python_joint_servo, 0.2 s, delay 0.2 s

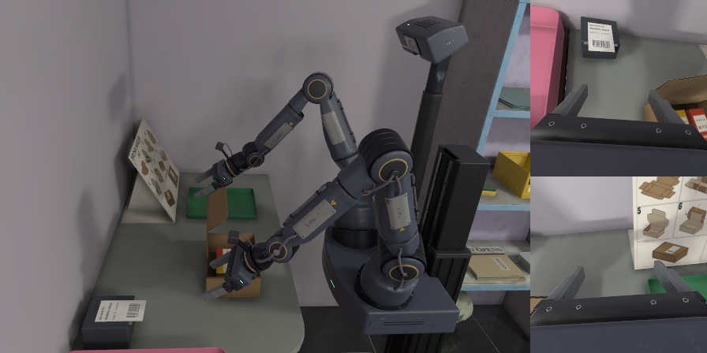R joints -7 26 -27 113 148 18 -165, 584 -310 175, 82 0 -57, 0 -100 0, 110. L joints -10 23 -16 121 -39 -14 25, 539 185 167, 73 -25 -64, -19 -97 16, 96. Torso joints 506. Base. Camera 552 1126 908, -12 -90 -43, -99 10 7
right.servo_j([-0.129, 0.454, -0.468, 1.975, 2.587, 0.310, -2.888])
right.gripper.move(0.110)
left.servo_j([-0.181, 0.400, -0.283, 2.113, -0.687, -0.236, 0.435])
left.gripper.move(0.096)
torso.move(0.506)
base.move(0.000, 0.000, 0.000)

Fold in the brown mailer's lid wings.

right.servo_j([-0.130, 0.453, -0.468, 1.975, 2.587, 0.309, -2.889])
left.servo_j([-0.601, 0.592, -0.685, 2.039, -0.077, -0.333, 0.085])
left.gripper.move(0.110)
